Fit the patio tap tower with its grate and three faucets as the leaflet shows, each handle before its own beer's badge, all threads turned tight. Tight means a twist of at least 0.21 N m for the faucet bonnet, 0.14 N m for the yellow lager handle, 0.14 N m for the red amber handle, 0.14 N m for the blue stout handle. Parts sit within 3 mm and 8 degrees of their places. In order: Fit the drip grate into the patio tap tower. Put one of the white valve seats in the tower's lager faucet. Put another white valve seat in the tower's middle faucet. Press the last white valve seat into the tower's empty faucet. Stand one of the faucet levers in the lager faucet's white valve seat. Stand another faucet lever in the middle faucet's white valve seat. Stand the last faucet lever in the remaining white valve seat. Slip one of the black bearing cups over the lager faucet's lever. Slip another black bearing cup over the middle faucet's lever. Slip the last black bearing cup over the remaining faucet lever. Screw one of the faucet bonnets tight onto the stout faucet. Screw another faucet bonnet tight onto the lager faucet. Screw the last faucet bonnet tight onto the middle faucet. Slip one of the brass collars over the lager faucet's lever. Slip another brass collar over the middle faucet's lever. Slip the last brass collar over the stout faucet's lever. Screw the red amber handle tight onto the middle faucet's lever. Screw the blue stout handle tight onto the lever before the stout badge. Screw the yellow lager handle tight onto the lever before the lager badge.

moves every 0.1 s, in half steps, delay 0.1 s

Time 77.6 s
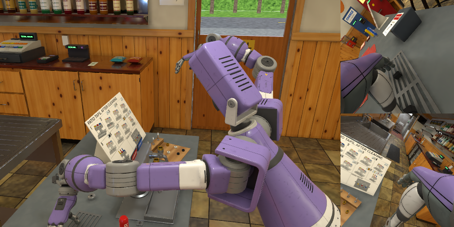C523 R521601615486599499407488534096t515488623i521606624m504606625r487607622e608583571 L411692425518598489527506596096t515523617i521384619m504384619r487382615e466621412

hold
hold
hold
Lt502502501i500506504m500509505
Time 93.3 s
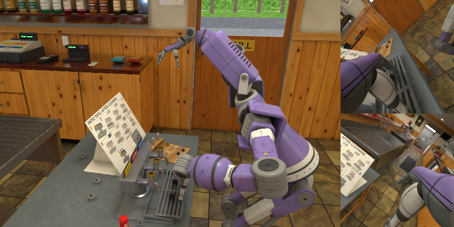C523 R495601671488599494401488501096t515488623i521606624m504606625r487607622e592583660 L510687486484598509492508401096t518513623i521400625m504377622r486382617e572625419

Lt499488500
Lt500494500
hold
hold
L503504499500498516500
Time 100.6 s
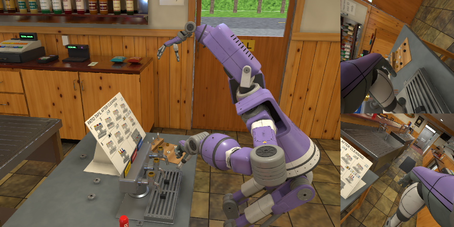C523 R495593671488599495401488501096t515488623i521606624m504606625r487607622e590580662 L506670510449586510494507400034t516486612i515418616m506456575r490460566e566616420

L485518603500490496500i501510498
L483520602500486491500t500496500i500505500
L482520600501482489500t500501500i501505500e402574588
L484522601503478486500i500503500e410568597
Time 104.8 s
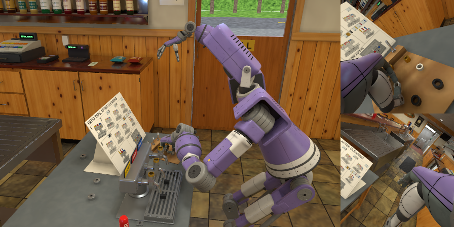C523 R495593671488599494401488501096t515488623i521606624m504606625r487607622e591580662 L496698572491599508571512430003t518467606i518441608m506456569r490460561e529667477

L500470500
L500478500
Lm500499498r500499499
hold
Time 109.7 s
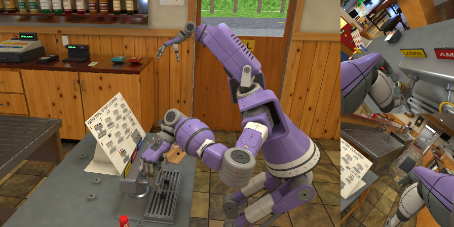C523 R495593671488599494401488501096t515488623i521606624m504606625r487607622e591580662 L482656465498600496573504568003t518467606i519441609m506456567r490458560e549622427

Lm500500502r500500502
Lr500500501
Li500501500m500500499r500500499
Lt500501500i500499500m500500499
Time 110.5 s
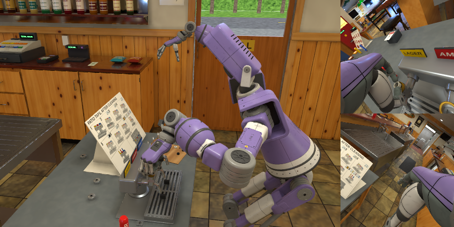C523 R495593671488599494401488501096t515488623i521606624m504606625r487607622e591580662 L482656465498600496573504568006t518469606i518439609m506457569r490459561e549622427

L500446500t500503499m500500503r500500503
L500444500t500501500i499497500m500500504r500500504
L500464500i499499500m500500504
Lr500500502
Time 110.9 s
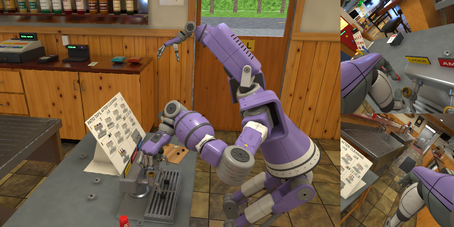C523 R495593671488599494401488501096t515488623i521606624m504606625r487607622e591580662 L482646465498600496573504568013t518473606i518433608m506457572r490459563e547620428

L500498500
hold
L499496502t500501500r500500501
L497482514500502500500
L495468534500506500500e467494518
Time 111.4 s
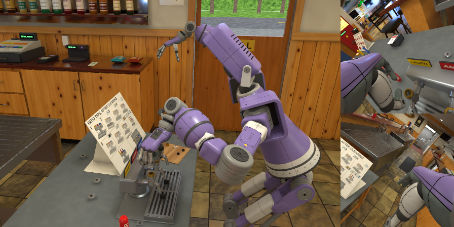C523 R495593671488599494401488501096t515488623i521606624m504606625r487607622e591580662 L482644465498600496573504568013t518473607i517433608m506457574r490459565e547620428

L493474571500512500500e449482531
R500500500 L490490606499516502500e436470542
L492502628498520504500e425468557
L495508630499520502500e426472564
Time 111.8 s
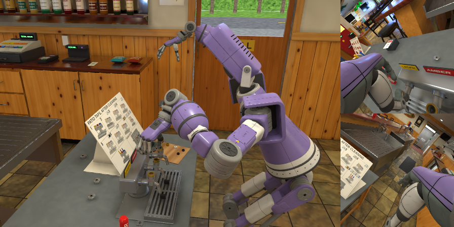C523 R495593671488599495401488501096t515488623i521606624m504606625r487607622e591580662 L480640478497600496578505562013t518473607i517433608m506457574r490459566e537617434

L501510628499520502500e429474571
L505510628501520503500e437462573
L511516629501520503500e443448578
Re500500500 L517520632501520503500e450434587
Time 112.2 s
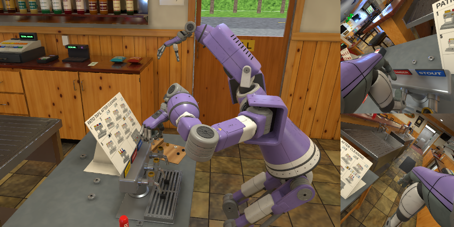C523 R495593671488599495401488501096t515488623i521606624m504606625r487607622e591580662 L480642504495600495586507551013t518473607i517433608m506457574r490459566e523611448

L521524628501520503500e457436595
L525526625501518503500e458464602
L529532621499518502500e459494603
L532536620501518503500e465508606
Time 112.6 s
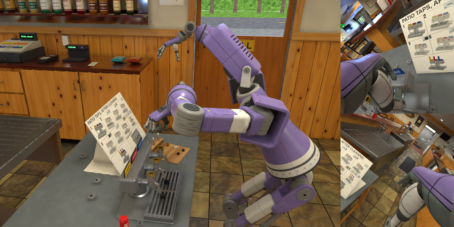C523 R495593671488599495401488501096t515488623i521606624m504606625r487607622e590580662 L484646531492600496592509539014t518473607i517433608m506457574r490459566e513599467

L536542618501520503500e472518605
L540548618502520501500e478522607
L544556611502518501500
L545560605501516503500
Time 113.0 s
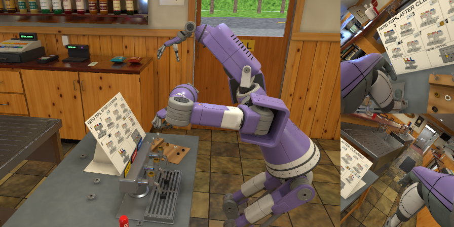C523 R495593671488599495401488501096t515488623i521606624m504606625r487607622e591580662 L490653552490599496596511528014t518473607i517433608m506457574r490459566e507602490

L546570598501516503500
L544580590501516503500e507546591
L542592578501514503500e513562580
L534596562502512501500e515590556
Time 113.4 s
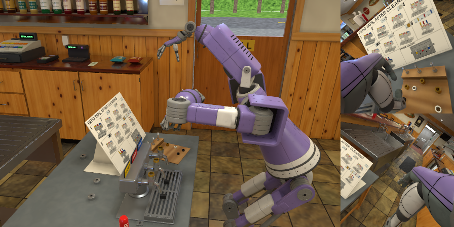C523 R495593671488599495401488501096t515488623i521606624m504606625r487607622e590580662 L500669575488599498598512515014t518473607i517433608m506457574r490459566e507611510

L524586540502508501500e514598528
L513566518e513584509
L504536505e507546499
Le504518497
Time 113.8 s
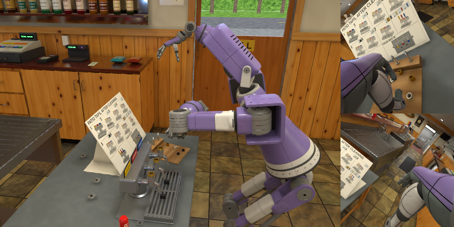C523 R495593671488599494401488501096t515488623i521606624m504606625r487607622e591580662 L505685585487599498599513510014t518473607i517433608m506457574r490459566e510628519

hold
hold
L500518500501494498500e506526501
L500534500501486498500e515552506
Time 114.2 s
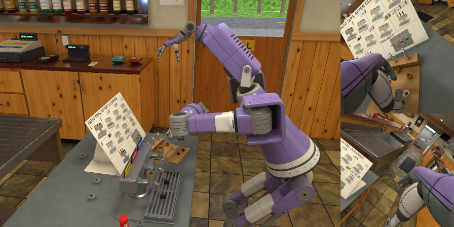C523 R495593671488599494401488501096t515488623i521606624m504606625r487607622e591580662 L505687585487599499599513510014t518473607i517433608m506457574r490459566e510630518

L502546501500488500500e519562503
L502544501500492500500e520556502
L500536500e515544497
L498528499e512532495
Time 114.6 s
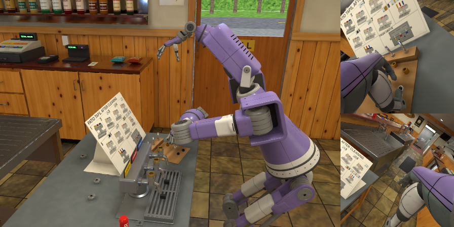C523 R495593671488599494401488501096t515488623i521606624m504606625r487607622e591580662 L506695585488599498598512517014t518473607i517433608m506457574r490459566e514641519

L500516500
hold
hold
hold
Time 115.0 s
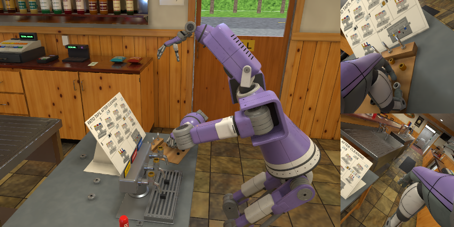C523 R495593671488599494401488501096t515488623i521606624m504606625r487607622e591580662 L506699585488599498598512518013t517473606i517433608m506457574r490459566e515645519

Lt500495501i500505500
hold
L498502499t500496500i501505500
Lt500498500i501505500
Li501505500
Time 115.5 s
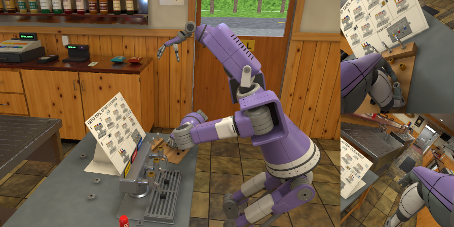C523 R496593671488599494401488501096t515488623i521606624m504606625r487607622e591580662 L506699585488599498598512517006t517468606i518438608m506457574r490459566e515645519

Lt500498500i500503500
Lt500501499i500502498
Lt500498498i500503497m500500497r500500497
L500500500
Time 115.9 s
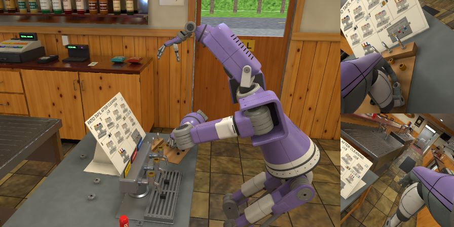C523 R495593671488599494401488501096t515488623i521606624m504606625r487607622e591580662 L506699585488599498598512518005t517468606i518440608m506457574r490459566e515645518

L500496500t501496499i501504499m500500497r500500497e503508499
L500492500m500500497r500500497e504512497
L500488500m500500497e505512496
L500480500m500500497r500500497e501504498
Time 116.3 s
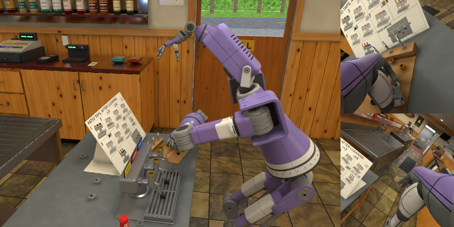C523 R495593671488599494401488501096t515488623i521606624m504606625r487607622e591580662 L506698585488599498598512518004t518467606i519441608m506457570r490459562e516646518

L502472501
L500474500m500500497r500499497
hold
hold
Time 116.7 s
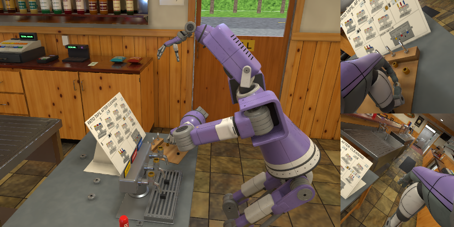C523 R495593671488599494401488501096t515488623i521606624m504606625r487607622e591580662 L506693585488599498598512518004t518467606i519441608m507457567r490459559e515646518

L500500500m500499499r500499499
hold
L498488495500504500500
L494466481500510500500
L484444459498518499500e469456444
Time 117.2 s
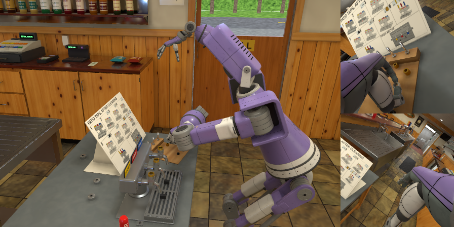C523 R495593671488599494401488501096t515488623i521606624m504606625r487607622e591580662 L506693585488599498598512517004t518467606i519441608m507456565r490457557e515645517

L475428434498530499500e457424408
L469422415499538497500e461414376
L468422405497542496500e479422356
L467422398497546496500e501430341
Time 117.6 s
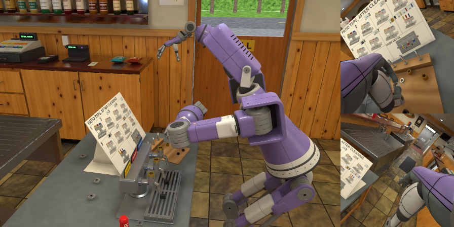C523 R495593671488599494401488501096t515488623i521606624m504606625r487607622e591580662 L502681575488599500599512501004t518467606i519441608m507456565r490457557e508633501

L470426397497548496500e524444335
L472432393497548496500e548460330
L471438391496548498500
L471442386496550498500
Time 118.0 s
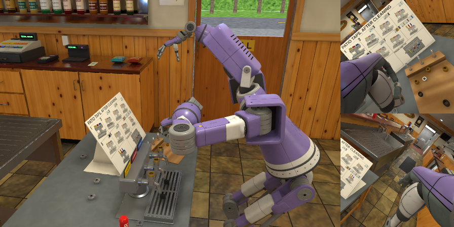C523 R495593671488599494401488501096t515488623i521606624m504606625r487607622e591580662 L495664552491600501593509465004t518467606i519441608m507456565r490457557e511621468

L473446387496550498500
L473450383496554498500
L474458376496556498500
L477468376497556501500
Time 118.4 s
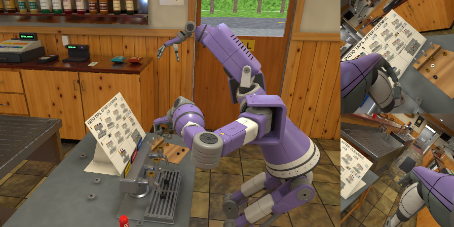C523 R495593671488599494401488501096t515488623i521606624m504606625r487607622e591580662 L490653529492600502575507434004t518467606i519441608m507456565r490457557e531615439

L480476375497556501500
L481486373496556500500
L483494377496556500500
L489510398496548500500
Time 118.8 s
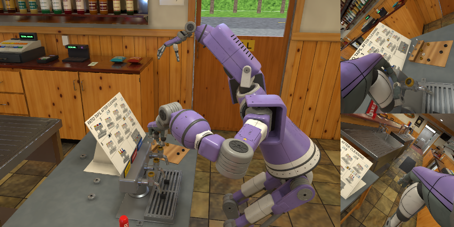C523 R496593671487599494401488501096t515488623i521606624m504606625r487607622e591580662 L486647504492600503545506411004t518467606i519441608m507456565r490457557e548614427

L496532441498530499500
L499540477496514498500
L499524493
hold
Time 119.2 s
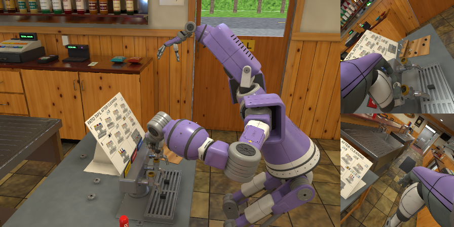C523 R495593671488599494401488501096t515488623i521606624m504606625r487607622e591580662 L484651489492600504522505403004t518467606i519441608m507456565r490457557e552616425

hold
hold
L503512504498500504500t499499498i500503499e504494497
L503520506495500504500i500502499m500500501r500501501
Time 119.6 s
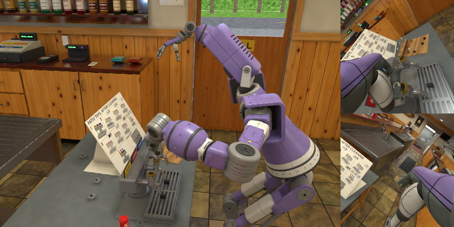C523 R495593671488599494401488501096t515488623i521606624m504606625r487607622e591580662 L484652489492600503522504403004t518467606i519441608m507456565r490457557e551616425

L503520504t499500499m500500502r500501502
L501514503m500500503r500501503
L500508500m500500503r500501503
Li500501500m500500503
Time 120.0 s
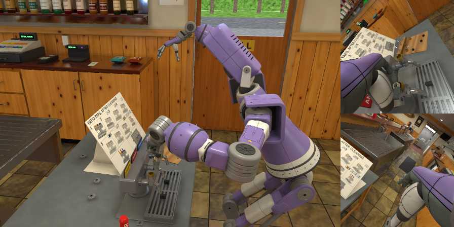C523 R495593671488599494401488501096t515488623i521606624m504606625r487607622e591580662 L484656490491600501522503402005t517468606i518441608m506456567r490459560e552616425

Lr500500502
Lm500501502
Lt501500500m500500501r500500501
Lt501500500i500501500m500500499r500500499
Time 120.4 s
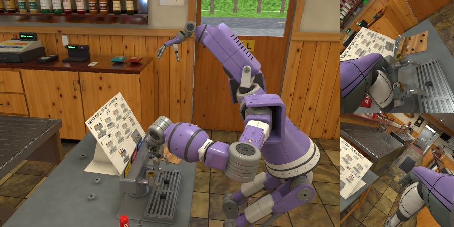C523 R495593671488599494401488501096t515488623i521606624m504606625r487607622e591580662 L484656490491600501522503402005t517468606i518441608m507456570r490459562e552616425

L500500500500502500500t500501500i500499500
Lt499501500
L500498500500500500500t499502500i500498499
L500480500t500503500i500497500
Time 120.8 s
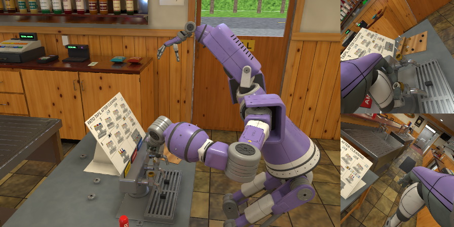C523 R495593671488599494401488501096t515488623i521606624m504606625r487607622e591580662 L484656490491600501521503402006t517469606i518440608m507456569r490459561e552616425

L500458500t500504500i499494500m500500501r500500501
L500444500t500502500m500500503r500501503
L500446500m500500504r500501504
L500464500m500500504
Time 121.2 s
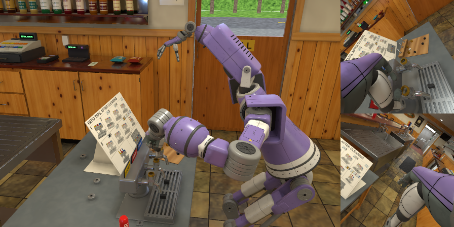C523 R495593671488599494401488501096t515488623i521606624m504606625r487607622e591580662 L485648490490600501522503402013t517473606i517434608m507456571r490460563e551615425

L500486500500500500500r500500502
hold
hold
L499488518500488500500t500501500
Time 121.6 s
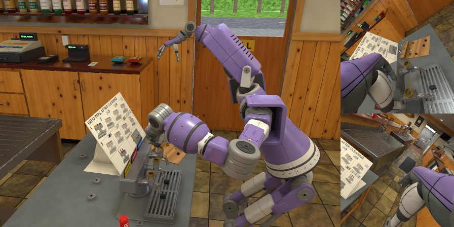C523 R495593671488599494401488501096t515488623i521606624m504606625r487607622e591580662 L485644490490600501522503402013t517472606i517433608m507456574r490460565e551614426

L499478538503474499500m500500501
L501490569503454499500
L501512594504436497500
L503530611504426497500r500500501e447494530
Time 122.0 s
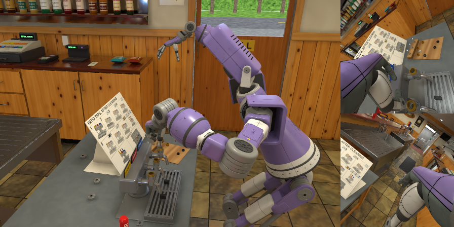C523 R495593671488599494401488501096t515488623i521606624m504606625r487607622e591580662 L485643499491600500544503410014t517473606i517433608m507456574r490460565e549613426

L503538616504424500500
L503544616505424503500
L503550616507422504500
L503556616507422504500
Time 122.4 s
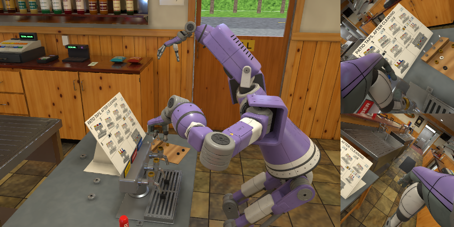C523 R495593671488599495401488501096t515488623i521606624m504606625r487607622e590580662 L485650522493600498583505445014t517473606i517433608m507456574r490460566e535613435

L502560613504424505500e388524646
L503566611503424504500e401532672
L502568608503426504500e425538682
L503574607503428504500e449526684
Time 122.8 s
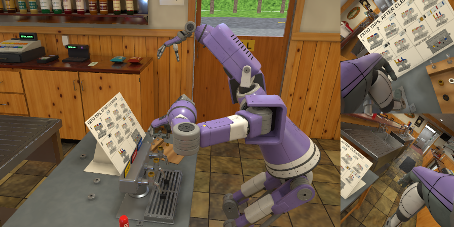C523 R495593671488599495401488501096t515488623i521606624m504606625r487607622e591580662 L485662545492600498600508495014t517473606i517433608m507456574r490460566e513618464

L502576604502430505500e473522683
R500500500 L502576597499434506500e496538666
L503578591500440504500e515558652
L504570568500454504500e524554611
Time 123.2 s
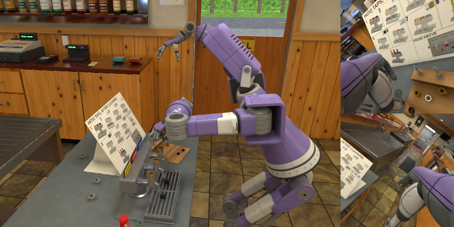C523 R495593671488599495401488501096t515488623i521606624m504606625r487607622e591580662 L486678565491599495590510542014t517473606i517433608m507456574r490460566e506624499

L503554540501472503500e521538566
L502530517501488503500
L500512504
L500502500
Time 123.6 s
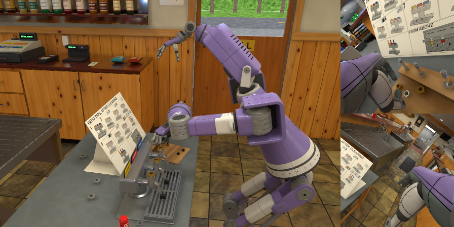C523 R495593671488599495401488501096t515488623i521606624m504606625r487607622e591580662 L486687573490599493581512557014t517473606i517433608m507456574r490460566e510632516

hold
hold
hold
L499500502
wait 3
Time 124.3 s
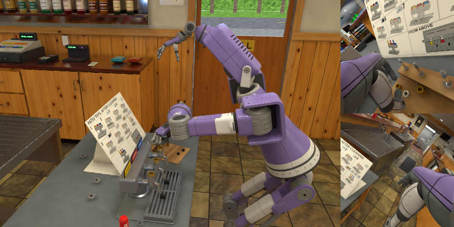C523 R495593671488599494401488501096t515488623i521606624m504606625r487607622e591580662 L486687573490599493581512557014t517473606i517433608m507456574r490460566e510633516

L502500501500498500500
hold
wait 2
L501498498
hold
